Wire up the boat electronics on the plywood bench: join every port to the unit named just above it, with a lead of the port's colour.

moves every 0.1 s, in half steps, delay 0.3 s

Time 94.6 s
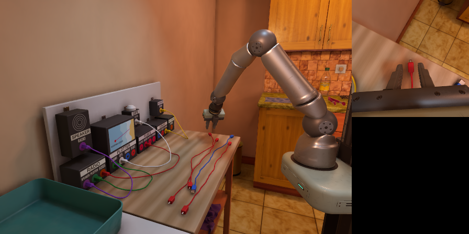C515 R549603562492587549599500516031e583490473

hold
hold
R500500498
hold
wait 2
R500518500500502500500
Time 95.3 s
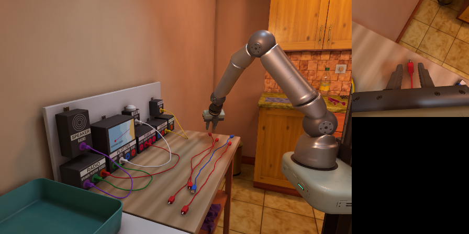C515 R549603562492587549599500516031e582491474

R498536498
R498540498
R502534500
R500520500
hold
hold
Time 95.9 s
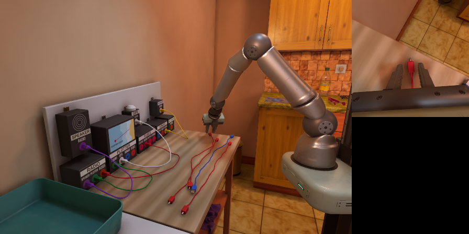C515 R549610562493587549599500515031e579494475

R500500500500500500469
R500500500
hold
hold
hold
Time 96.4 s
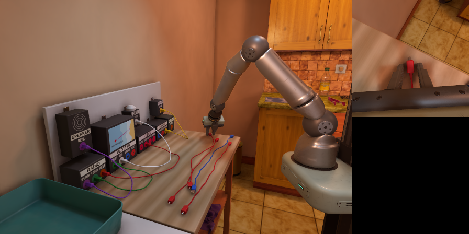C515 R549612562493587549599500515014e578495476

hold
R487490506500498500500
R471480511500494500500
R454468520500480500500
R441458525500466500500
R433454528500456500500
R427454527500448502500
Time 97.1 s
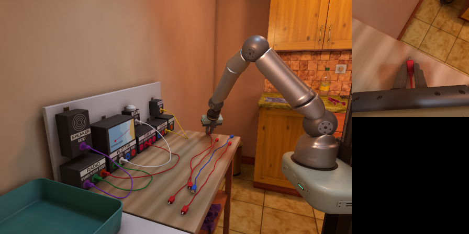C515 R546610563492587549599500517014e578495476

R426460525500444502500
R424470523500444502500
R420488522498444500500
R418504524498444500500
R426528523500450502500
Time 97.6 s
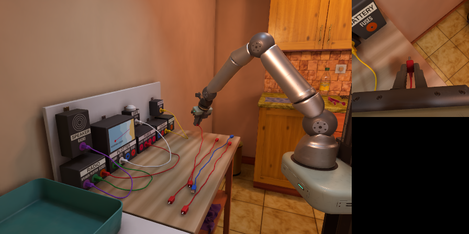C515 R527598570472587541582500557014e589491492

R438548519500458502500
R457548513500472502500
R477536507500484500500
R488518501
R496508502
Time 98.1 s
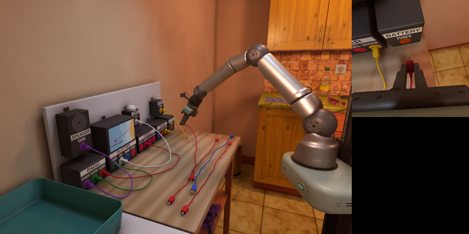C515 R507602576456587523546500589014e593503515

hold
hold
hold
hold
R490500503
R481500508
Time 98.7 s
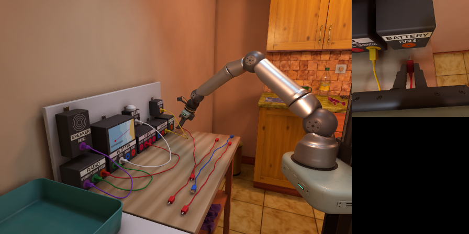C515 R504607578455587520540500592014e592508519

R477502509
R481500508
R483500506
R483500508
R483500508500500502500
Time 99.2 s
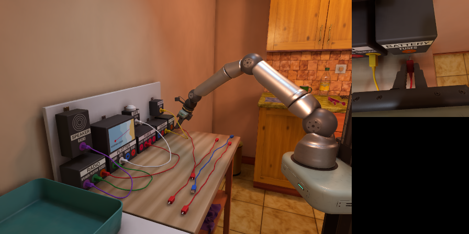C515 R500607579455587520540500592014e590511520

R483500508
R481502508500500504500
R477502509
R481502506502500504500
hold
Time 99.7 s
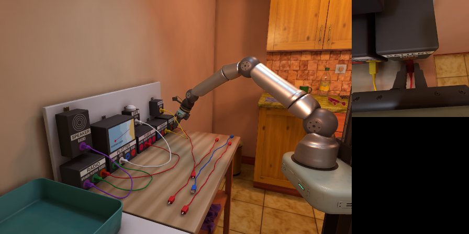C515 R496607581455587520540500592014e587514520

hold
R494500501
R502500498
R504500498
hold
hold
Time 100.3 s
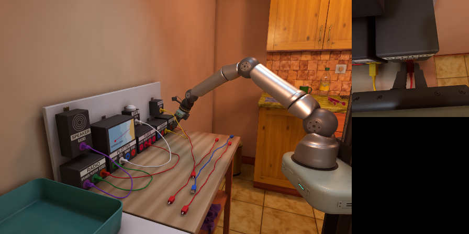C515 R496607581454587520540500592014e587515521

R500500500
hold
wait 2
R502500500500500500512
hold
hold
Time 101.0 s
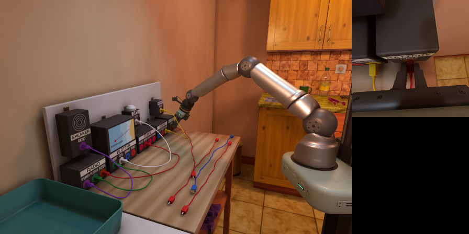C515 R496607581453586520540500592014e587514521

hold
R502494500
R512478497500498498500
R525456491497494494500
R540432481495486489500
R550418466494476483505
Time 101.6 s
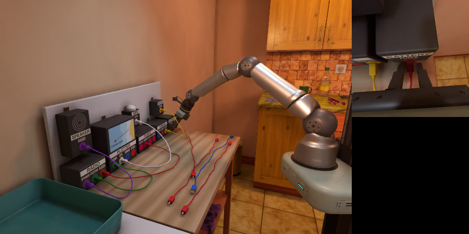C515 R496606581453586521540500592026e588514521

R558416445494468481500
R560426426495464478500
R556438413495462476500
R549452402497460476500
R544466396500458480500
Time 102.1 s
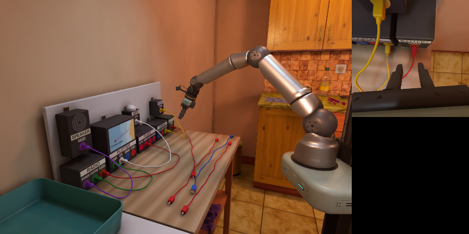C515 R508588573461592510523500597031e597501516

R539474389500456482500
R535482385502456484500
R528490382503454488500
R524498380501454492500
R520504381500454496500
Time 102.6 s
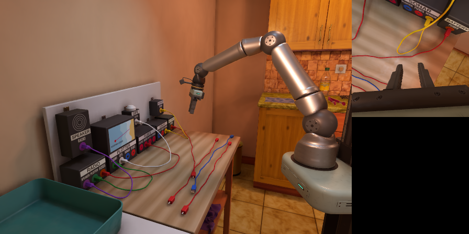C515 R521575546478598497485499599031e606488503

R514508382498452498500
R510512382498452500500
R506516382495454505500
R502520383491456507500e509494487
R496526386489456509500
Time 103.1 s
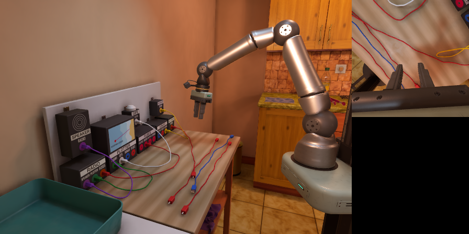C515 R527575513487599491443500582031e612479489

R492530386487458510500
R488536385483460508500
R483542389481460508500
R477548392479462509500
R472552397477466507500
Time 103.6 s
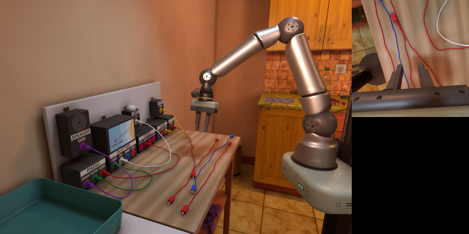C515 R527581480487597478414500551031e612478485

R466560413478470505500
R464560434482478504500
R475550459488486503500
R486534482494494501500
R494516497498498500500
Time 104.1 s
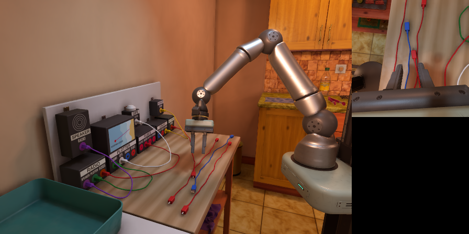C515 R521595452492589456402500518031e596490496

R498504500
hold
hold
R502516502500506500487
R504532502500508500500
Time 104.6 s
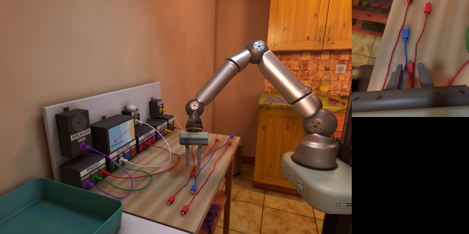C515 R517603446495587450401500511031e587498500

R502538500500506500500
R500534500
R500520500
hold
hold
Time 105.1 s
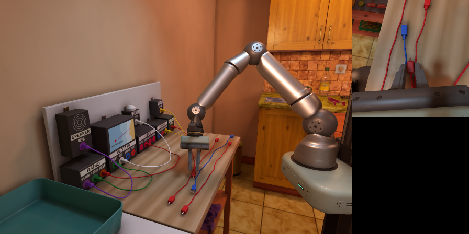C515 R517609446492587451401500515018e585500501

R500498500500500500482
hold
hold
hold
hold
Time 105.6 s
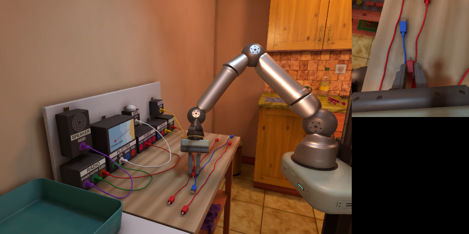C515 R517612446492587451401500516014e584501502

hold
R498482502500502500500
R497462510500506500500
R494442533500518500500
R487432558500532500500
R483434577500542500500
R478442589500548500500
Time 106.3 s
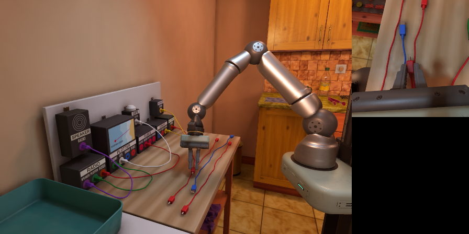C515 R517606448490587451402500520014e586498501

R477452593500552500500
R477460593500554500500
R477466593500556500500
R475472594500556500500
R473478594500556500500
